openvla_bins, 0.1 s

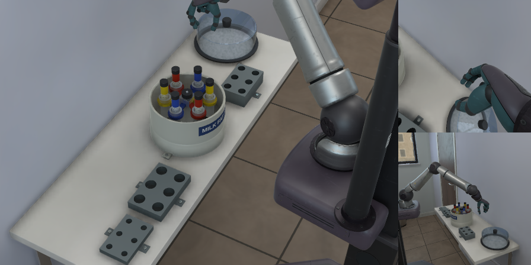R 16 -326 1990, 0 71 70, -95 -22 23, 39, tips 15 19 125, 23 74 125, 6 74 125, -10 40 66, -21 39 60. Base. Camera 1365, 0 -71 -71

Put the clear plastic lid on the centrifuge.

136 120 142 128 137 137 104 128 128 128 128 128 128 128 128 128 128 128 128 128 128 128 128 128 128
